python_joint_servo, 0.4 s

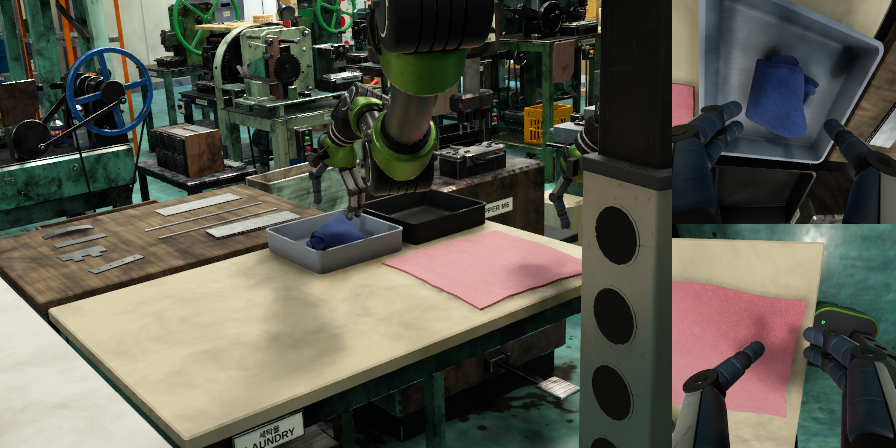R joints 16 -13 135 23 -85 152, 412 -264 90, 4 2 -100, -95 -32 -5, 41, tips 0 -30 145, 12 28 146, -12 28 147. L joints -17 43 59 -31 -64 -137, 773 69 104, 13 5 -99, 92 36 14, 86, tips 0 52 145, 12 -51 146, -12 -51 146. Torso joints 593. Base. Camera -782 717 581, 88 -37 -29, -40 -91 -7
right.servo_j([0.271, -0.230, 2.357, 0.397, -1.481, 2.647])
right.gripper.move(0.041)
right.move_thumb(0.000, -0.030, 0.145)
right.move_index(0.012, 0.028, 0.146)
right.move_middle(-0.012, 0.028, 0.147)
left.servo_j([-0.305, 0.742, 1.032, -0.542, -1.118, -2.393])
left.gripper.move(0.086)
left.move_thumb(0.000, 0.052, 0.145)
left.move_index(0.012, -0.051, 0.146)
left.move_middle(-0.012, -0.051, 0.146)
torso.move(0.593)
base.move(0.000, 0.000, 0.000)

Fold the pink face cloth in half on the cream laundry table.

right.move_index(0.012, 0.029, 0.146)
right.move_middle(-0.012, 0.029, 0.147)
left.servo_j([-0.307, 0.743, 1.068, -0.534, -1.154, -2.413])
left.move_index(0.012, -0.052, 0.146)
left.move_middle(-0.012, -0.052, 0.146)
